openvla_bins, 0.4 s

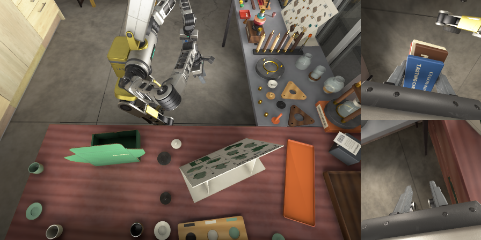R 128 -232 1022, 40 47 79, -12 88 -46, 40. L 57 -500 1251, 5 33 94, -99 -11 9, 58. Base. Camera 1014, -3 -46 -89

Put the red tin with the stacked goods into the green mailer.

128 128 128 128 128 128 93 128 128 128 128 128 128 128 56 128 128
